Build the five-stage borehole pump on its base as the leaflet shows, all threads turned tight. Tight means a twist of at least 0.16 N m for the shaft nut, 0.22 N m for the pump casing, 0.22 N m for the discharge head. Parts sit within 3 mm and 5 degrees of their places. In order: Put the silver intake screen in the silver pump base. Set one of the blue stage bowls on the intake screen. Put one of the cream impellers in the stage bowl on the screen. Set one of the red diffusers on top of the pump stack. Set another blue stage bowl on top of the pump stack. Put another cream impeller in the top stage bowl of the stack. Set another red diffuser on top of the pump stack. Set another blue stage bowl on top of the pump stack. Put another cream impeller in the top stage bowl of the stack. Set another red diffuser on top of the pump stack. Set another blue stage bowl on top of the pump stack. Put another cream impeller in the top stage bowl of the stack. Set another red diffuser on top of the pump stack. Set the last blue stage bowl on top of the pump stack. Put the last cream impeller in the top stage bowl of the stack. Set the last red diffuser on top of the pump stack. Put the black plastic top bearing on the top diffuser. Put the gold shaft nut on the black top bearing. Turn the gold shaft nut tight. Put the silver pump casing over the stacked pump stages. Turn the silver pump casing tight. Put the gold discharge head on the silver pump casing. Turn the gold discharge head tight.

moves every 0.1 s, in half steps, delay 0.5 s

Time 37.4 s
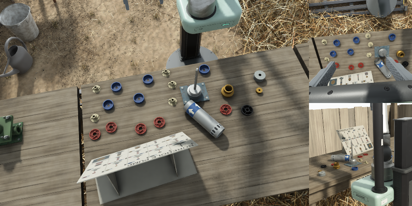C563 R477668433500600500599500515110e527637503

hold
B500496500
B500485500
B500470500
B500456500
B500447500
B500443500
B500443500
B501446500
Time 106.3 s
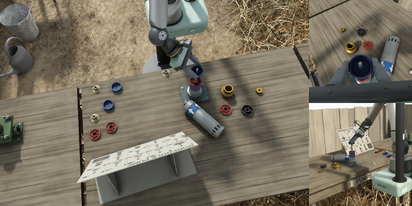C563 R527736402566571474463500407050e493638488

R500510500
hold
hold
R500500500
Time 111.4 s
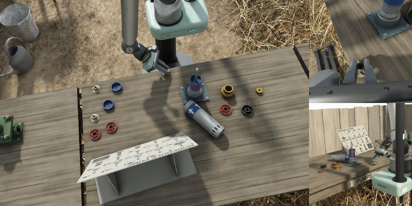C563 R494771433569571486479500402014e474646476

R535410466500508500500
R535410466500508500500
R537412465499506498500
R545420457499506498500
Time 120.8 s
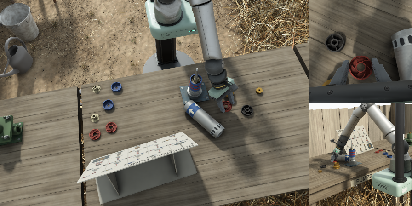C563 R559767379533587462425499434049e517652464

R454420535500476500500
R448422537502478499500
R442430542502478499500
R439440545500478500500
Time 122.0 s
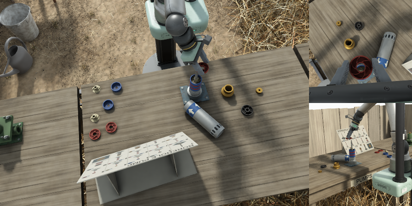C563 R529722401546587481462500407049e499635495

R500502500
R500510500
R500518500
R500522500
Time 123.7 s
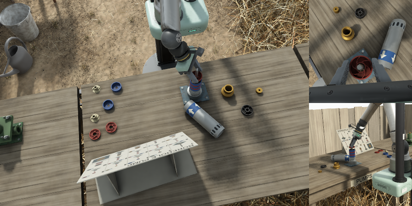C563 R527743402547587482463500407049e498639485

hold
hold
R500502500500500500521
hold
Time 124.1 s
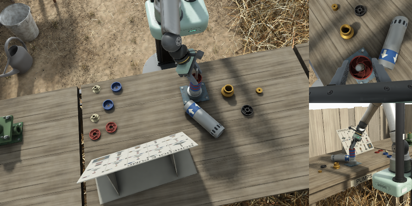C563 R527746402547587481463500407049e498639484

hold
hold
R494498502
R483496505
R463494511
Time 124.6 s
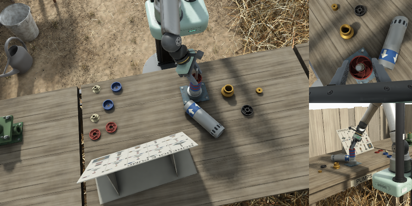C563 R527746402547586481463500407070e498639484

R442496516499500498500
R422502520500500496500
R408510519500500494500
R402516515498500494500
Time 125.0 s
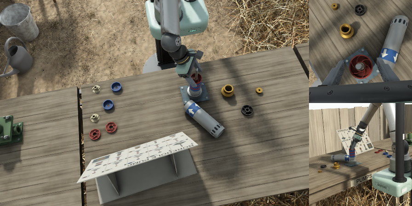C563 R525746403547587481463500407070e498639484

R403522512497502493500
R405528512497502493500
R404530510497500493500
R404530510497500493500
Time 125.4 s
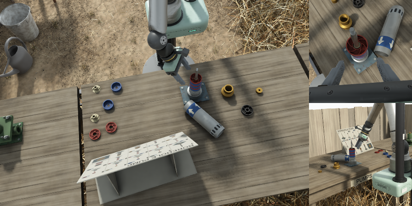C563 R509746406549585481463500407070e493638486

R402528510497502493500
R403526512497502493500
R402526510497502493500
R402528510497500493500
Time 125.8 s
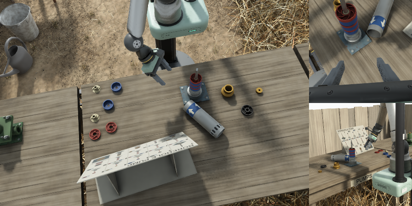C563 R488752409554582478463500407070e484641481

R404528510497500493500
R404530510497502493500
R404530510497502493500
R409530510498502494500
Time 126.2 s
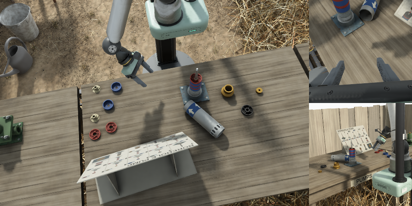C563 R467758412558578476461500408070e473647475

R420530510498502494500
R440528506
R462524503498500496500
R483514501
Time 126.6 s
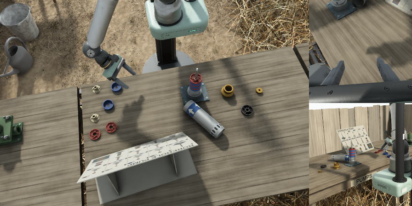C563 R445764414562573473461500408070e458657469

R494506500
hold
hold
R500518500
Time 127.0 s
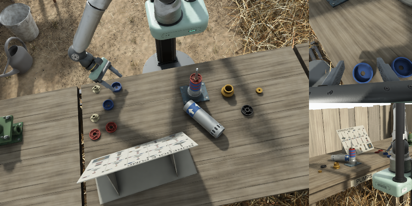C563 R432770415565571472460500408070e448665467

R501534502
R501536502
R500528500
R500516500
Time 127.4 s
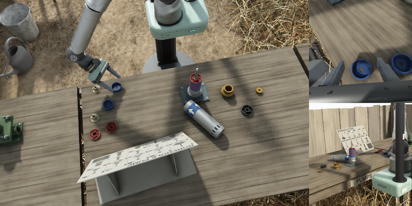C563 R431771416565571472460500408070e447666467

hold
hold
hold
R500500500500500500464
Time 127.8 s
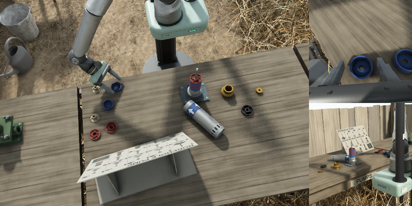C563 R431778416565570472460500408070e445670465

hold
hold
hold
R500498500
R502488499
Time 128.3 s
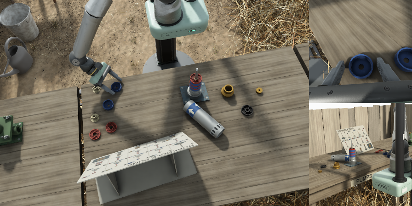C563 R431778416565571472460500408070e445670465

R508476499
R524458496
R543444493
R565438490
R580440488
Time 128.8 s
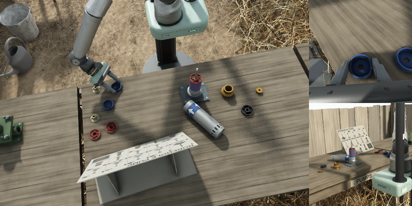C563 R431778416565571472460500408049e445670465

R588444487500498500500
R588446487
R586444488
R583440487
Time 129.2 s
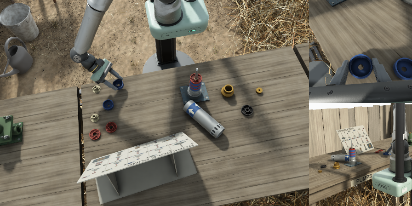C563 R438768415565571472460500408049e454660468

R581436486500498500500
R579434486
R579434486
R582436488501498497500
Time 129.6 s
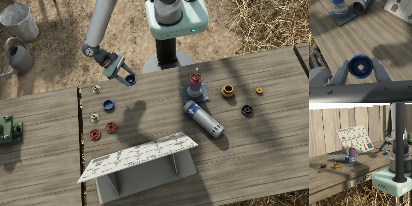C563 R457756412565571472461500408049e467650474

R586442488
R588450487500498500500
R595458488
R597464488
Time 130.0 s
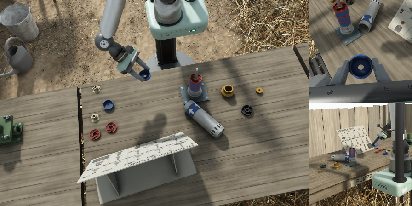C563 R475742409565571473461500408049e479642483

R599470489
R598474490
R591482490
R579488491499498498500
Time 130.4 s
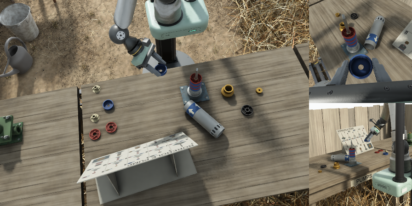C563 R494729406565571474463500407049e487637491

R556496494
R533502497
R514502498
hold
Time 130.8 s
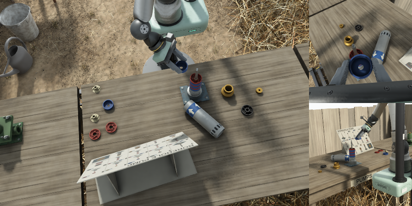C563 R515723403565571474463500407049e493635495

hold
hold
R500510500
R500518500
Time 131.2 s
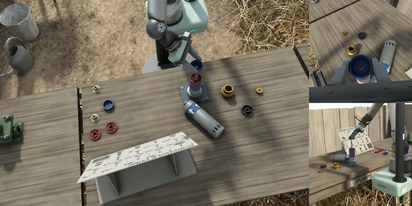C563 R526723402566571474464500407049e495635495

R500522500
R498524501
R498526501
R500530500
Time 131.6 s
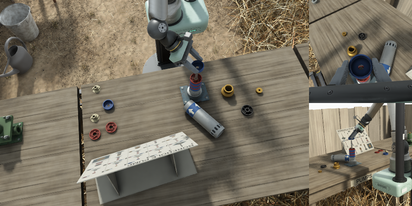C563 R527723402566571474464500407049e495636495

R500540500
R500550500
R500550500
R500542500
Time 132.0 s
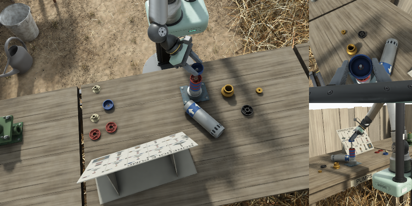C563 R526729402566571474464500407049e494636492

R500530500
R500518500
R500508500
hold
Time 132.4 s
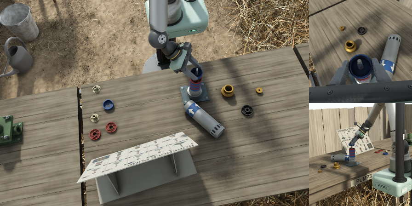C563 R526739402566570474464500407049e493638486

hold
R500502500500500500520
hold
hold
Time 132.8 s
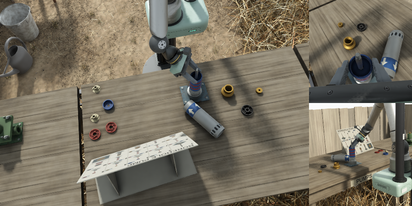C563 R526743402566570474464500407049e492640483

hold
R494498502
R484496504
R464494507500502500500
R438496508
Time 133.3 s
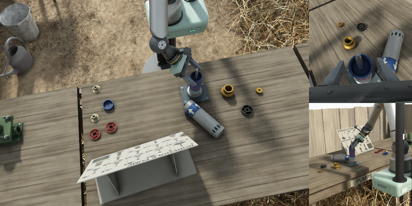C563 R526743402566571474464500407069e492640483

R419500504500502500470
R406508492500504500500
R402516483500506500500
R401522476500506500500
